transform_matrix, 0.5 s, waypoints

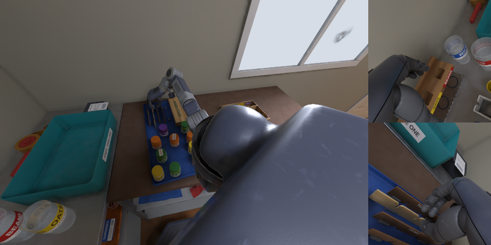R 580 -494 121, 16 -8 -98, 69 73 5, 11, tips 14 34 124, 24 60 125, 6 60 125, -10 40 66, -21 39 60. L 430 355 346, 0 0 -100, -99 -15 0, 96, tips 15 12 123, 21 -106 124, 4 -106 125, -13 -107 122, -28 -104 102. Base. Head -56 47. Camera 78 -66 662, 38 -56 -73, -83 -56 0
right matrix: -0.709 0.686 0.162 0.580 0.683 0.726 -0.083 -0.494 -0.174 0.052 -0.983 0.121; gripper: 0.011; thumb: 0.014 0.034 0.124; index: 0.024 0.060 0.125; middle: 0.006 0.060 0.125; ring: -0.010 0.040 0.066; little: -0.021 0.039 0.060
left matrix: 0.146 -0.989 -0.001 0.430 -0.989 -0.146 0.000 0.355 0.000 0.001 -1.000 0.346; gripper: 0.096; thumb: 0.015 0.012 0.123; index: 0.021 -0.106 0.124; middle: 0.004 -0.106 0.125; ring: -0.013 -0.107 0.122; little: -0.028 -0.104 0.102
base: 0.000 0.000 0.000
head: -0.975 0.824

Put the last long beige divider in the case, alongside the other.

right matrix: -0.750 0.640 0.165 0.597 0.638 0.766 -0.073 -0.480 -0.173 0.051 -0.984 0.092
left matrix: 0.142 -0.990 -0.002 0.429 -0.990 -0.142 -0.002 0.354 0.001 0.002 -1.000 0.347
